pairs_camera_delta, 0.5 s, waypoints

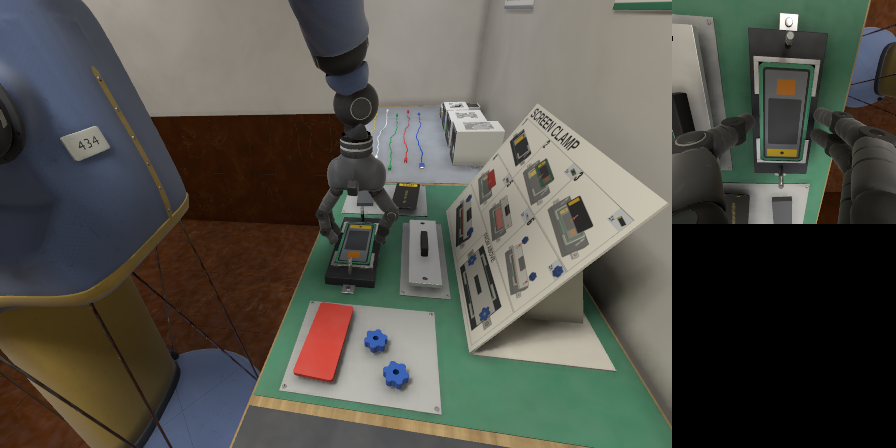R 44 18 711, 4 84 53, -98 -7 19, 76, tips 0 -50 177, 15 49 178, -15 49 178. Camera 445, -6 -85 -53

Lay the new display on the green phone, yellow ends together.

position x=+38 y=-78 z=+29 rotation rx=+0.3 ry=+1.2 rz=+0.6 grip=+1 thumb thumb_x=+0 thumb_y=+0 thumb_z=+0 index index_x=+0 index_y=+0 index_z=+0 middle middle_x=+0 middle_y=+0 middle_z=+0
